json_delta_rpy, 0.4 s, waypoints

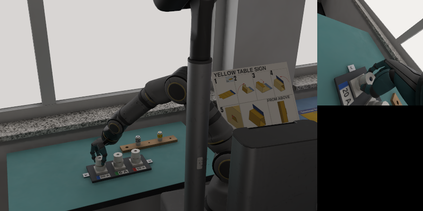R 414 355 54, -2 1 -100, 85 53 -2, 23, tips 15 22 104, 20 60 105, -2 56 104. Base. Camera -775 436 792, 89 -23 -40, -25 -97 -1

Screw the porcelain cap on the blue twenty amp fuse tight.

{"arm": {"position": {"x": 1.9, "y": -0.5, "z": 2.0}, "rotation": {"roll": -0.5, "pitch": -1.3, "yaw": -52.3}, "grip": 0.10, "thumb": {"thumb_x": 3.6, "thumb_y": 37.5, "thumb_z": -19.8}, "index": {"index_x": -2.4, "index_y": -24.3, "index_z": -8.7}, "middle": {"middle_x": 6.2, "middle_y": -19.1, "middle_z": -8.6}}, "base": {"forward": 0.7, "left": 0.3, "turn_left": 0.0}}
